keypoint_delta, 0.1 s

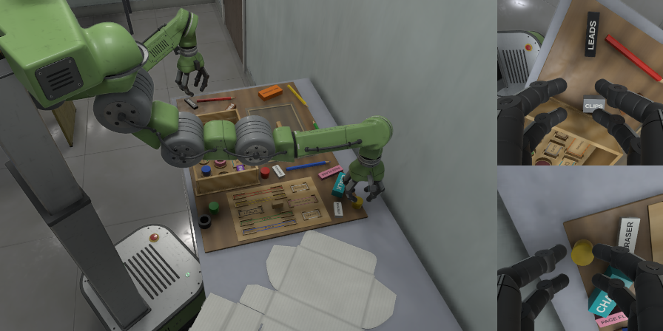R 340 889 684, 8 100 0, -100 8 2, 26, tips 19 -21 147, 18 21 147, -18 21 146, -18 -21 147. L -204 829 1129, 0 100 0, 75 0 66, 28, tips 19 23 146, 18 -22 146, -18 -22 147, -18 22 147. Base. Camera 964, 0 74 67, 100 0 0

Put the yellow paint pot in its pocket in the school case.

R500503501504500499495501499i500500500m500500500r500500500 L500500500504500503497500497i500500500m500500500r500500500 B500500500
